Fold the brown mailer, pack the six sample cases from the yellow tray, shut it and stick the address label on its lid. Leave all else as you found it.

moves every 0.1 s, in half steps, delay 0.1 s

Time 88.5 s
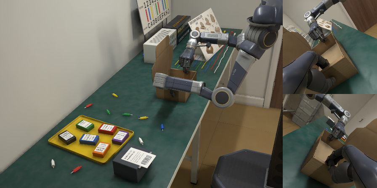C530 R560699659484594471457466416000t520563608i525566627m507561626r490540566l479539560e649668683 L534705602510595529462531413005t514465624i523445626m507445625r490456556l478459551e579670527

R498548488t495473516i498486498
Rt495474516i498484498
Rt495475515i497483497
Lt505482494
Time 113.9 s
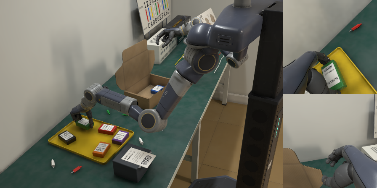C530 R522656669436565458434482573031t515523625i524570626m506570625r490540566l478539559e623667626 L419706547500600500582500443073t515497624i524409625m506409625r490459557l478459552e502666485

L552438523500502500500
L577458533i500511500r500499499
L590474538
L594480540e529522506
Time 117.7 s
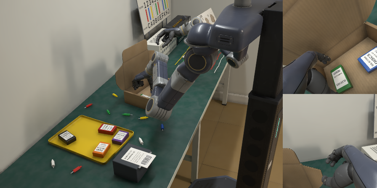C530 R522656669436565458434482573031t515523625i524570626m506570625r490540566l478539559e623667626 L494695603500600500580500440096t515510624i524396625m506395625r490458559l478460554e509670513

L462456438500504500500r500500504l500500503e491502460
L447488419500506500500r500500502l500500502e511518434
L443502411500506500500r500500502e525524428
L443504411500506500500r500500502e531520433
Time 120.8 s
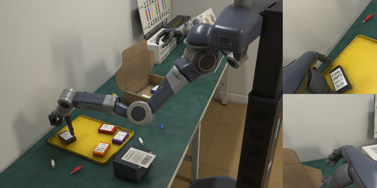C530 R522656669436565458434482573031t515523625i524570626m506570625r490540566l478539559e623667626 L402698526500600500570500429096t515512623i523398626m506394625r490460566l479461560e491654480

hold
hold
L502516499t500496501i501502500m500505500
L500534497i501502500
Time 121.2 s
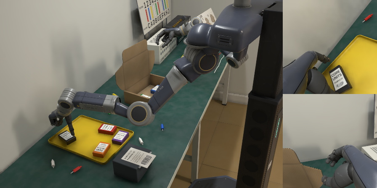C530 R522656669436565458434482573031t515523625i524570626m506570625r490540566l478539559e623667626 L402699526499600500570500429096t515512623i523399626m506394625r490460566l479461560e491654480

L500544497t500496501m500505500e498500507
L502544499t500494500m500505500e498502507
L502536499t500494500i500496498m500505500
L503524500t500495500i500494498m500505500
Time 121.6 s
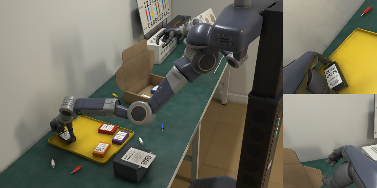C530 R522656669436565458434482573031t515523625i524570626m506570625r490540566l478539559e623667626 L402709525500600500570500429087t515505624i524405627m506401625r490460566l479461560e492655481

L503510500t500495500i500492498m500505500
Lt500494500m500505500
L502498499m500505500
Lt500495500m500505500
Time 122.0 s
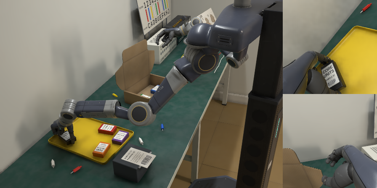C530 R522656669436565458434482573031t515523625i524570626m506570625r490540566l478539559e623667626 L402711525500600500570500429081t515498624i524398625m506407625r490460566l479461560e492656482

L502498499t500495500i500501500m500502500l500500499
Lt500487501i500505502m500506500r500499498l500500498
Lt500480500i500509502m500510499r500500497l501500497
Lt500480500i500508502m500512499
L503494500t500481499i500507502m500515499r500500497l501499497
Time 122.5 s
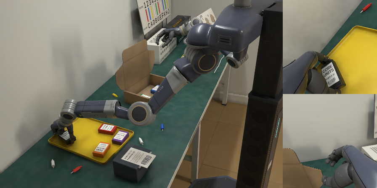C530 R522656669436565458434482573031t515523625i524570626m506570625r490540566l478539559e623667626 L402711525500600500570500429075t516494625i524403627m506407625r490460564l479461558e492656482

L503474500t500481499r500500497
L504450502l500500498
L521434511500498500500i499506501r500500497l500500498
L542432524
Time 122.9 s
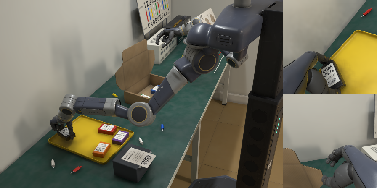C530 R521656669436565458434482573031t515523625i524570626m506570625r490540566l478539559e623667626 L402704526499600500570500429075t516495625i524403627m506408625r491460561l479461555e492655481

L565452541499498498500t500480499i499505501m500513499r499500497l500499498
L582474553e536532492
L590484557502496499500e540536497
L590486557502496499500t499480499r500499499l500499499e540536503
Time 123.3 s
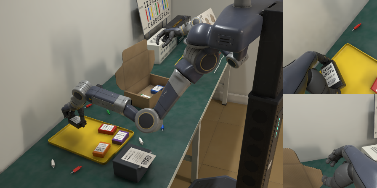C530 R522656669436565458434482573031t515523625i524570626m506570625r490540566l478539559e623667626 L417695535499600500571500430075t516495625i523403627m506407625r490460558l479460553e498660478

L590486557e535532509
L590486557499498498500e532528515
L590486557499496498500r500499499l500499499e530524519
L590488557e526522520
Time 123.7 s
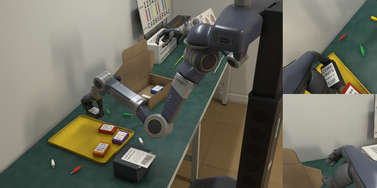C530 R522656669436565458434482573031t515523625i524570626m506570625r490540566l478539559e623667626 L437692548500600499573500432075t515495625i523403627m506407626r490459557l478459552e507668479

L590488557502498499500e521520521
L588486558500496500500r500498499e518516524
L588486558500496500500e512512526
L587488559
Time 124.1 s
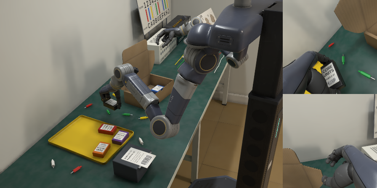C530 R522656669436565458434482573031t515523625i524570626m506570625r490540566l478539559e623667626 L459689562499600500576500434075t515495625i523403627m506407626r490457556l478458551e514674485

L581490565499498498500
L576492572499496498500
L570496580
L565498584502498499500e468484555
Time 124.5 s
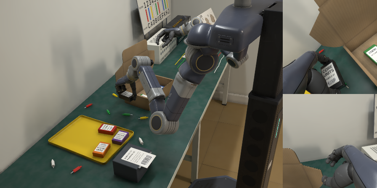C530 R522656669436565458434482573031t515523625i524570626m506570625r490540566l478539559e623667626 L475687576500600499577500436075t515495625i523403627m506407626r490457556l478458551e513674492

L561500585502496499500e468480560
L560500583e471478570
L561500585501498502500e478476575
L561500585501496502500e486474581
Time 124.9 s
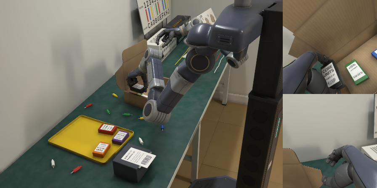C530 R522656669436565458434482573031t515523625i524570626m506570625r490540566l478539559e623667626 L490687598500600499578500438075t515495625i523403627m506407626r490457556l478458551e505669510

L560506583e495474582
L556518579502498499500e505478573
L538548555502498499500e516494542
L518578527e521512508
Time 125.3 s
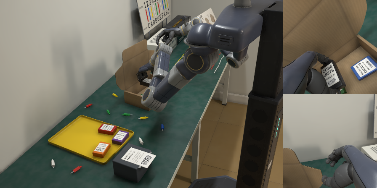C530 R522656669436565458434482573031t515523625i524570626m506570625r490540566l478539559e623667626 L501691613500600499580500440075t515495625i523403627m506407626r490457556l478458551e505665523

L505584506e520520490
L499572498e517516485
L497554497
L500536497
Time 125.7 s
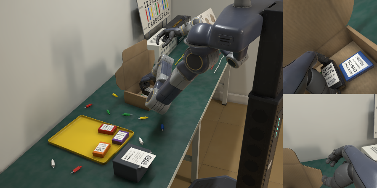C530 R522656669436565458434482573031t515523625i524570626m506570625r490540566l478539559e623667626 L502708616500600499580499440075t515495625i523403627m506407626r490457556l478458551e509667523

L500516497
hold
hold
hold
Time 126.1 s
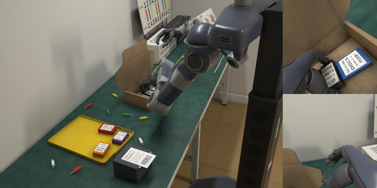C530 R522656669436565458434482573031t515523625i524570626m506570625r490540566l478539559e623667626 L502711616500600500580500440075t515495625i523403627m506407626r490457556l478458551e511669522

hold
L499498496
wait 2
L499498498
hold
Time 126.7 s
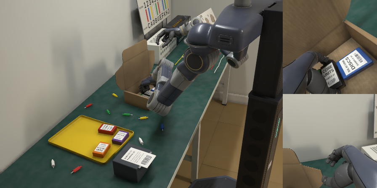C530 R522656669436565458434482573031t515523625i524570626m506570625r490540566l478539559e623667626 L502711615500600500580500440075t515495625i523403627m506407626r490457556l478458551e511669521

hold
L500498497t500490500i500502501m500507500
L500496497t500501500i500501500m500501500
L500494497t500502500i500499500m500499500
L500492497t500501500i500498499m500497500
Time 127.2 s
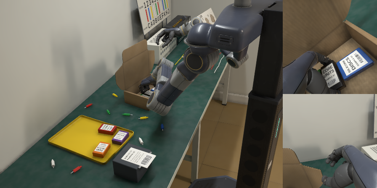C530 R522656669436565458434482573031t515523625i524570626m506570625r490540566l478539559e623667626 L502711615500600500580500440078t515498624i523403627m506408626r490457556l478458551e511669521

L502476496t500501500m500495500
L502456496m500496500
L505432496t500501500i500497499m500497500
L503418492t501500501i500496499
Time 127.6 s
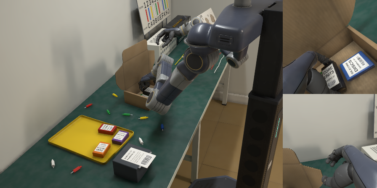C530 R522656669436565458434482573031t515523625i524570626m506570625r490540566l478539559e623667626 L502704615500600500580500440083t515501624i523404627m506403626r490457556l478458551e510668522

L496416474500498500500i500495499e477482507
L486426454500496500500t500502501m500499500r500501501l500501501
L474458427500494500500t500504500i500496499r500501502
L464488407500490500500t500504499i500498499r500502506l501502505
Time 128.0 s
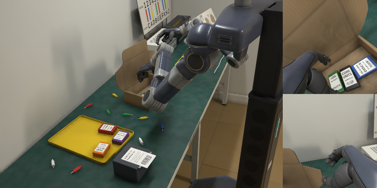C530 R522657669436565458434482573031t515523625i524570626m506570625r490540566l478539559e623667626 L500687608500600501581500442087t515503625i523399626m506402626r490457556l478459551e506665522

L461502398497490500500i500501500m500499500r500501504l501501503e516532422
L458504398497492500500i500503500r500503504l501501506e524528421
L458506398500490500500i501500499r500501505e538530422
L460504400500490500500l500501504e551530428
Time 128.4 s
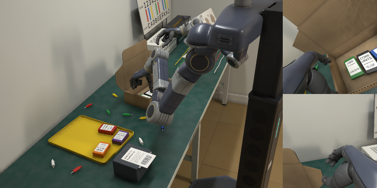C530 R522656669436565458434482573031t515523625i524570626m506570625r490540566l478539559e623667626 L491687587500600500585500447088t515505624i523404627m506401626r490460562l479460557e509672505

L460504400497492500500i501496498e561526439
L458504401497492500500i500496498e567522449
L457504402500492500500i500496498r500500501e570520462
L452502403500492500500i500496498
